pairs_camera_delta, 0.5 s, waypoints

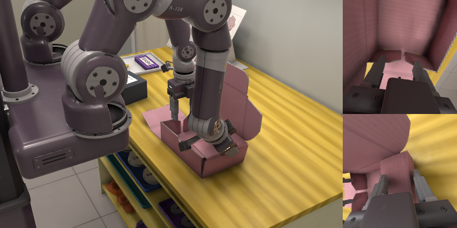R 157 84 1134, 36 30 88, 48 75 -45, 54. L 41 -3 1296, 1 86 52, -87 27 -42, 59. Base. Camera 737, -1 -86 -51

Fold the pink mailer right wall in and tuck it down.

R: position x=-6 y=+11 z=+21 rotation rx=-18.2 ry=+5.8 rz=-9.3 grip=-1 | L: position x=-1 y=+7 z=+3 rotation rx=-0.3 ry=-0.1 rz=+0.4 grip=+1 | base forward=+0 left=+0 turn_left=+0.0
